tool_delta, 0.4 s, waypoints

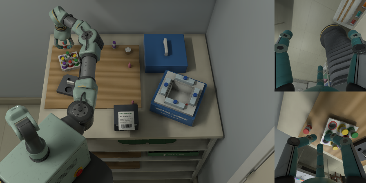R -345 1442 1208, -2 100 6, 9 6 -99, 23, tips 0 -19 146, 17 10 146, -17 10 146. L -666 1276 638, 0 100 0, 59 0 80, 142, tips 0 82 147, 71 -41 147, -71 -41 147. Base. Camera 2362, 3 84 54, 100 -4 0

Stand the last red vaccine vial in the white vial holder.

R487454508509497541502t500498501i500500500m500500500 L501500500500500500500 B500500500
